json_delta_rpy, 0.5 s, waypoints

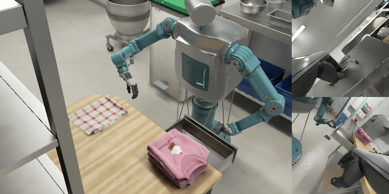R 463 -200 772, 1 5 -100, 17 98 5, 45, tips 15 17 125, 21 77 126, 4 77 126. L 334 293 706, 99 0 -16, -16 0 -99, 0, tips 14 -43 123, 17 -51 124, 4 -48 123. Base. Camera 1335 882 1848, -53 -58 -62, -74 67 0

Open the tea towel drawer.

{"right": {"position": {"x": -0.4, "y": -0.2, "z": 0.2}, "thumb": {"thumb_x": 0.1, "thumb_y": -0.3, "thumb_z": 0.0}, "index": {"index_x": -0.1, "index_y": -0.6, "index_z": -0.1}, "middle": {"middle_x": 0.0, "middle_y": 0.1, "middle_z": 0.0}}, "left": {"position": {"x": -14.9, "y": 0.1, "z": 1.9}, "rotation": {"roll": 0.0, "pitch": 0.0, "yaw": 0.1}, "thumb": {"thumb_x": 4.4, "thumb_y": -21.7, "thumb_z": -10.2}, "index": {"index_x": 2.0, "index_y": 14.6, "index_z": -6.7}, "middle": {"middle_x": 0.6, "middle_y": 4.1, "middle_z": -2.5}}, "base": {"forward": 0.1, "left": 0.0, "turn_left": 0.0}}
